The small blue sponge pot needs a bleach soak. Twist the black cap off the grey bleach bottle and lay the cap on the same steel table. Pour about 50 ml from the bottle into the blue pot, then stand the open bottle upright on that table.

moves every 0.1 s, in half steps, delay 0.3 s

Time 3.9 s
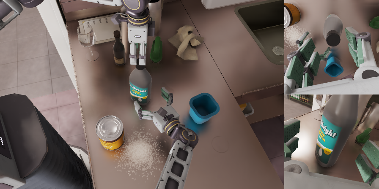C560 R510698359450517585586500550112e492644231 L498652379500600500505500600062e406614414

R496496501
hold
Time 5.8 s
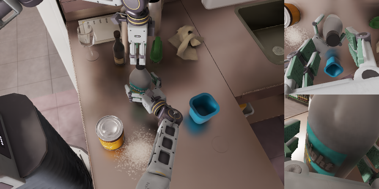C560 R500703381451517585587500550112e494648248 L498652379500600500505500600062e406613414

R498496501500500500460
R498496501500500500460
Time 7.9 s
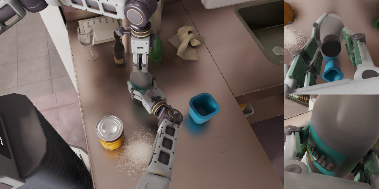C560 R500703381451517585586500550076e494649248 L500666380500600500505500600052e407620416

L496498501500500500460
hold
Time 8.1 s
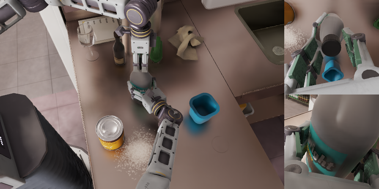C560 R500703381451517585586500550076e494649248 L500666380501600500505500600040e407620416

hold
hold
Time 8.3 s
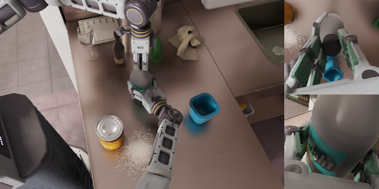C560 R500703381451517585586500550076e494649248 L500666380500600500505500600034e407620416

hold
L496498501501488502500e508492488
L498498501503476501500
L496498501503460501500
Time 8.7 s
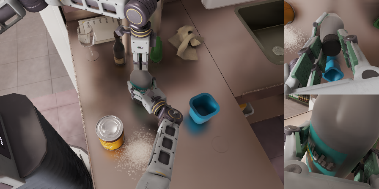C560 R500703381451517585586500550076e494649248 L500666380501600500505500600034e407620416

L496498501503446501500
L496498501500430500500
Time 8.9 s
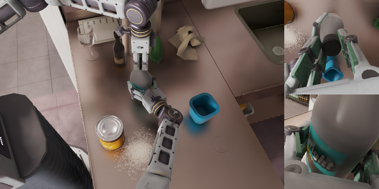C560 R500703381450517585586500551076e494649248 L500666380500600500500500600034e407619416

L496498501500418500500e505490492
L496498500503414501500e500482489
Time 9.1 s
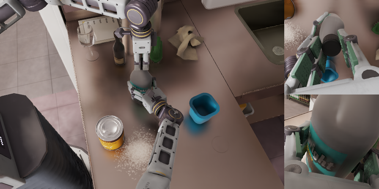C560 R500703381450517585586500551076e494649248 L500666380500600500485500599034e407619416

L497498499503414501500e505482485
L497498499500416500500
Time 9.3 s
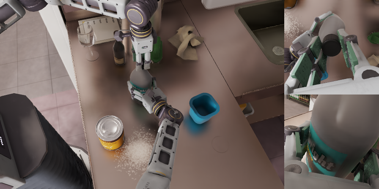C560 R500703381450517585586500551076e494649248 L500666380500600500459500591034e407618416

L498498501500416500500
L498498501500416500500e506490489
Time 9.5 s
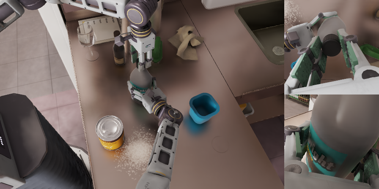C560 R500703381451517585586500550076e494649248 L500666380500600500433500574034e406616415

L497498499500416500500
R496498501499500498500 L497498499500416500500
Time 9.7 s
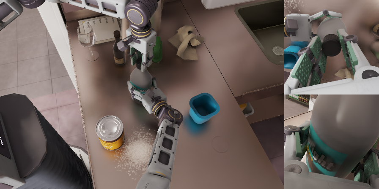C560 R500703381450517585586500550076e494649248 L500665380500600500414500550034e406615415

L497498499500416500500e505496492
R496498501 L498498501500416500500
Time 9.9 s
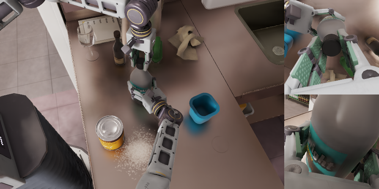C560 R500703381450517585586500550076e494649248 L500665380500600500402500522034e406613414

L497498499500416500500
L497498499500416500500e503492490
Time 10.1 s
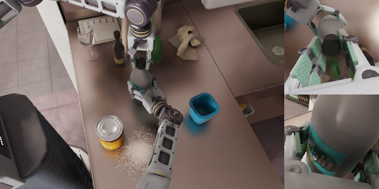C560 R500703381450517585586500550076e494649248 L500665380500600500400500492034e406612414

L497498499500414500500
L497498499500412500500
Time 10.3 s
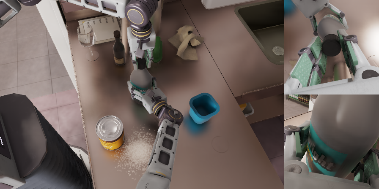C560 R500703381450517585586500550076e494649248 L500665380500600501407500462034e406612414

L498498501500412500500e503492490
L498498501499414498500
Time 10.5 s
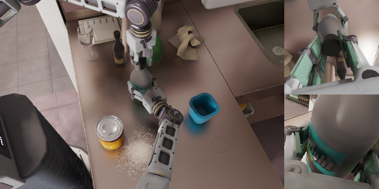C560 R500703381450517585586500550076e494649248 L500665380500600501423500436034e405610413

L497498499499414498500e503490490
L497498499499412498500
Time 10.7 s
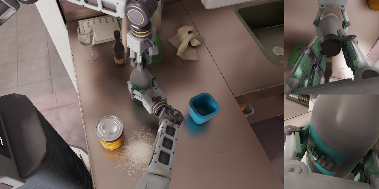C560 R500703381450517585586500550076e494649248 L500665380499600501448500415034e405609412

L500498500499412498500
L500498500499412498500e506490487
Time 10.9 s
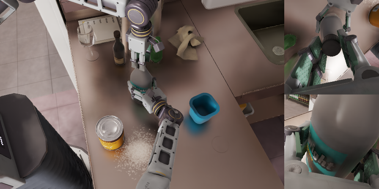C560 R500703381450517585586500550076e494649248 L500665380499600501477500403034e405607412

L500498500499412498500
L500498500501414497500
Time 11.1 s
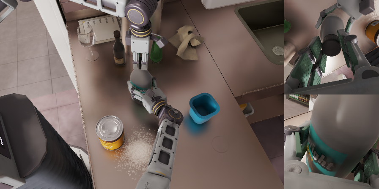C560 R500703381450517585586500550076e494649248 L500665380499600501509501400034e405606411

L500498500501412497500e504490488
L498498501501412497500
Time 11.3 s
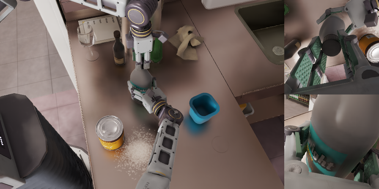C560 R500703381450517585586500550076e494649248 L500665380499600500539501408034e404604410

L498498501501412497500e502488489
L498498501501414497500
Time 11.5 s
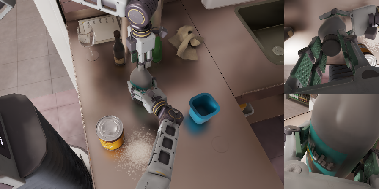C560 R500703381450517585586500550076e494649248 L500665380499600501566501425034e404603409

L499498503501414497500e503488486
L499498503501412497500
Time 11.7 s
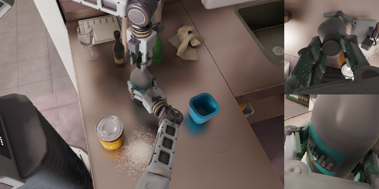C560 R500703381450517585586500550076e494649248 L500665380499600500586501450034e404601408

L501496502501414497500e502486484
L498496501501426497500
